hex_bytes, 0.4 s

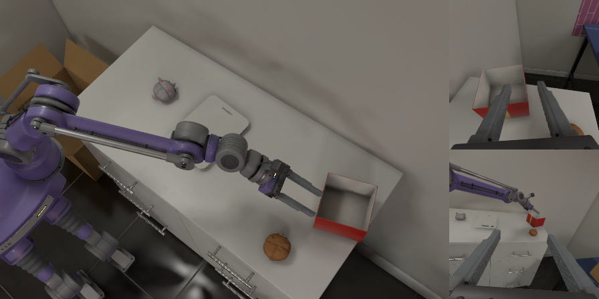R -498 808 95, 80 22 56, 59 -11 -80, 80. L 120 1021 372, 79 50 -35, -40 -1 -92, 45. Camera 2013, -8 89 46, 100 9 0

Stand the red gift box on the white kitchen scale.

8008008008008008000007AC819A8A8337E87FE700
